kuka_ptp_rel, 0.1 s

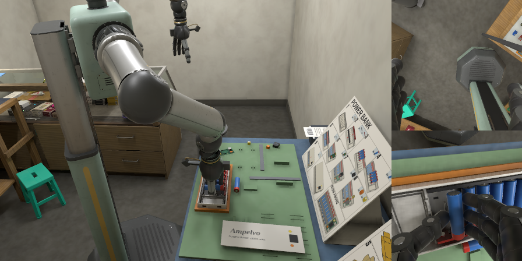R joints 51 94 -94 129 -40 -14 52, 287 -362 42, 12 23 -97, 47 84 26, 16, tips 0 -18 145, 23 16 147, 0 16 147, -23 16 146. L joints -28 133 30 129 -61 25 -113, 415 298 302, 0 0 -100, 0 -100 0, 126, tips 0 76 145, 23 -74 147, 0 -74 147, -23 -74 147. Torso joints 795. Base. Camera 0 -1123 735, 26 83 -50, 94 -34 -7

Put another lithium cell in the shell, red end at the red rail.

R: PTP_REL {A1 0.04, A2 0.07, A3 0.06, A4 0.09, A5 -0.10, A6 0.02, A7 0.06}
R: GRIP(18.5)
R: SET_thumb({thumb_x 0.0, thumb_y -1.3, thumb_z 0.5})
R: SET_index({index_x 0.0, index_y 1.3, index_z 0.3})
R: SET_middle({middle_x 0.0, middle_y 1.5, middle_z 0.3})
R: SET_ring({ring_x 0.0, ring_y 1.5, ring_z 0.2})
